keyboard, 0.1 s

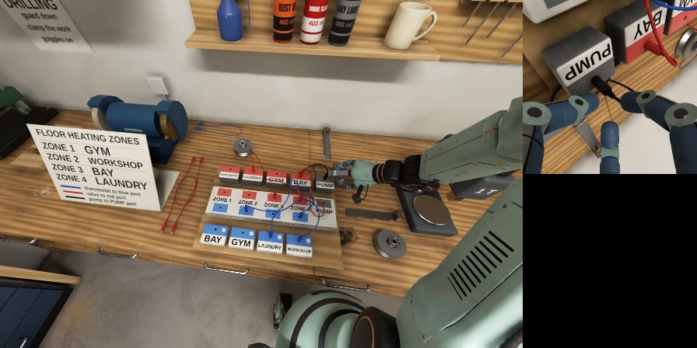R 270 549 387, -47 73 50, -40 -68 61, 24, tips 0 -20 147, 17 10 147, -18 10 147. Base. Camera 675, 0 82 58, 100 0 0

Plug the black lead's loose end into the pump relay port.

> d5 r12 s5 e1 x1
